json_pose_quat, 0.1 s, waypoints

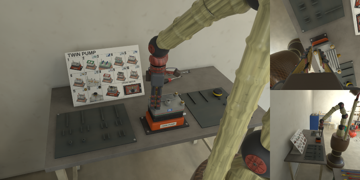R 444 212 972, 0 0 -100, 98 -20 0, 22. Base. Camera -275 417 1582, 80 -12 -59, -15 -99 0
{"arm": {"position": [0.444, 0.212, 0.972], "rotation": [0.001, 0.774, 0.633, -0.001], "gripper": 0.022}, "base": [0.000, 0.000, 0.000]}

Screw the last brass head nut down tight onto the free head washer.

{"arm": {"position": [0.442, 0.212, 0.971], "rotation": [0.001, 0.675, 0.738, -0.001]}}
